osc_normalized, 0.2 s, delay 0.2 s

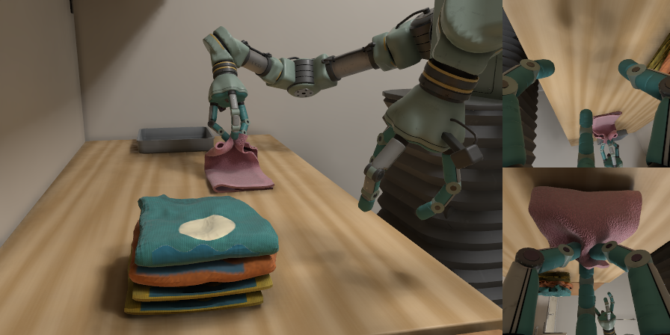R 525 -238 95, -4 50 -86, -90 36 25, 8, tips 0 -13 145, 9 7 144, -9 6 145. L 392 281 104, 20 -33 -92, 87 50 1, 79, tips 0 48 147, 41 -24 147, -41 -24 147. Base. Camera 680 830 289, -18 -95 -24, -98 18 0

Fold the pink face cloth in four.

[0.005, -0.048, -0.040, 0.054, 0.010, 0.002, 1.00, 0.000, 0.000, 0.000, 0.000, 0.000, 0.000, 0.000, 0.000, 0.000, 0.000, 0.000, 0.000, 0.000, 0.000, 0.000, -0.12, 0.000, 0.000, 0.000, 0.000, 0.000, 0.000, 0.000, 0.000, 0.000, 0.000, 0.000, 0.000]
